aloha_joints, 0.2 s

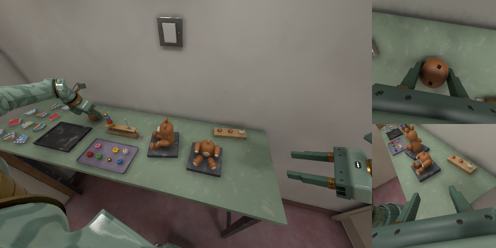R joints 69 67 -64 118 -82 55 -59, 466 -154 158, 15 81 -57, 98 -18 1, 63. L joints 92 84 -105 59 -85 59 -41, 443 708 25, 34 4 -94, 11 -99 0, 53. Torso joints 258. Base. Head 26 45. Camera 173 36 495, 64 31 -71, 44 -90 0
[1.602, 1.473, -1.829, 1.033, -1.485, 1.034, -0.721, 0.48, 1.207, 1.163, -1.109, 2.062, -1.430, 0.967, -1.036, 0.57, 0.258, 0.000, 0.000, 0.000, 0.453, 0.784]

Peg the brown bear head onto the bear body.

[1.678, 1.511, -1.789, 1.106, -1.647, 1.155, -0.654, 0.39, 1.207, 1.164, -1.109, 2.062, -1.429, 0.967, -1.037, 0.57, 0.258, 0.000, 0.000, 0.000, 0.452, 0.784]
